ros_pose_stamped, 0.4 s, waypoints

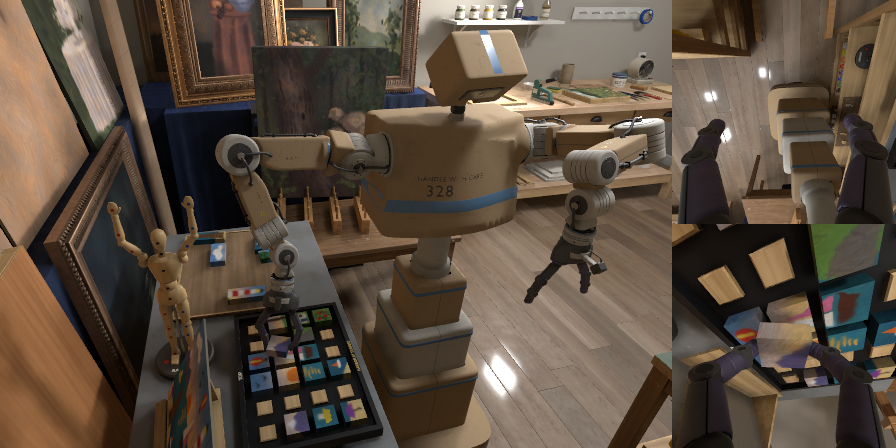R 202 -520 821, 36 -15 -92, 39 92 0, 46, tips 0 -31 146, 0 31 147. L 396 104 1023, 0 0 -100, 0 -100 0, 126, tips 0 75 146, 0 -74 147. Base. Camera 1009 -596 1648, -83 23 -50, 25 97 2
right_pose: {position: {x: 0.2022, y: -0.5201, z: 0.8211}, orientation: {x: 0.193, y: 0.961, z: -0.038, w: 0.194}}
right_gripper: {position: 0.0456}
right_thumb: {thumb_x: 0.0000, thumb_y: -0.0315, thumb_z: 0.1459}
right_index: {index_x: 0.0000, index_y: 0.0307, index_z: 0.1465}
left_pose: {position: {x: 0.3955, y: 0.1044, z: 1.0227}, orientation: {x: -1.000, y: 0.000, z: 0.001, w: 0.001}}
left_gripper: {position: 0.1261}
left_thumb: {thumb_x: 0.0000, thumb_y: 0.0746, thumb_z: 0.1460}
left_index: {index_x: 0.0000, index_y: -0.0741, index_z: 0.1465}
base: {forward: 0.0000, left: 0.0000, turn_left: 0.000}

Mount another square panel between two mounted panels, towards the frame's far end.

right_pose: {position: {x: 0.3112, y: -0.5094, z: 0.8080}, orientation: {x: 0.033, y: 0.981, z: -0.008, w: 0.193}}
right_gripper: {position: 0.0310}
right_thumb: {thumb_x: 0.0000, thumb_y: -0.0226, thumb_z: 0.1439}
right_index: {index_x: 0.0000, index_y: 0.0169, index_z: 0.1435}
left_pose: {position: {x: 0.3956, y: 0.1043, z: 1.0226}, orientation: {x: -1.000, y: 0.000, z: 0.001, w: 0.001}}
base: {forward: -0.0001, left: -0.0001, turn_left: 0.000}
